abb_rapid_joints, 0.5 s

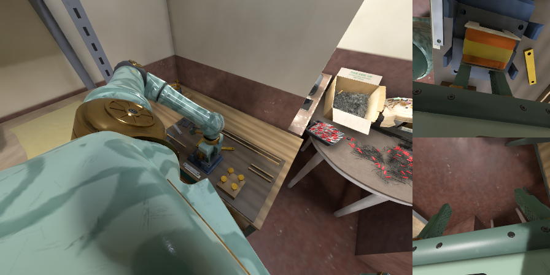R joints 66 47 -77 122 108 -114 110, 371 -187 976, 0 -1 -100, 0 100 -1, 110. L joints 58 82 -91 122 84 -73 -3, 296 386 885, 1 0 -100, 94 35 1, 31. Torso joints 402. Base. Head 60 48. Camera 85 68 1437, 34 58 -74, 86 -51 0
T_ROB_R: MoveAbsJ [66.2,47.3,-76.8,122.2,107.6,-114.4,109.9], vmax, fine, tool0;
T_ROB_R: g_MoveTo 110.0;
T_ROB_L: MoveAbsJ [57.9,82.2,-91.1,122.1,83.8,-73.0,-2.7], vmax, fine, tool0;
T_ROB_L: g_MoveTo 31.4;
Set_torso [401.8];
Set_base [0.0,0.0,0.0];
Set_head [59.6,47.8];

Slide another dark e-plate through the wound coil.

T_ROB_L: MoveAbsJ [58.2,83.0,-90.7,123.3,83.7,-73.4,-2.2], vmax, fine, tool0;
T_ROB_L: g_MoveTo 46.4;
Set_head [59.5,47.8];
